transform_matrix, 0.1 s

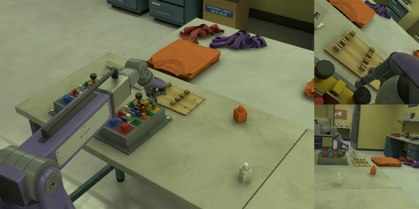R 634 356 103, -2 0 -100, 93 37 -2, 0, tips 0 34 122, 30 61 122, 6 36 81, -8 30 75, -18 32 65. Base. Camera -58 -935 1115, 39 72 -58, 87 -50 -3
matrix: -0.373 0.928 -0.017 0.634 0.928 0.373 -0.001 0.356 0.005 -0.016 -1.000 0.103; gripper: 0.000; thumb: 0.000 0.034 0.122; index: 0.030 0.061 0.122; middle: 0.006 0.036 0.081; ring: -0.008 0.030 0.075; little: -0.018 0.032 0.065
base: 0.000 0.000 0.000

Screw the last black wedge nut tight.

matrix: -0.372 0.928 -0.017 0.634 0.928 0.372 -0.002 0.356 0.005 -0.017 -1.000 0.101; thumb: 0.011 0.039 0.120; index: 0.024 0.055 0.120; middle: 0.006 0.035 0.081; little: -0.017 0.032 0.064
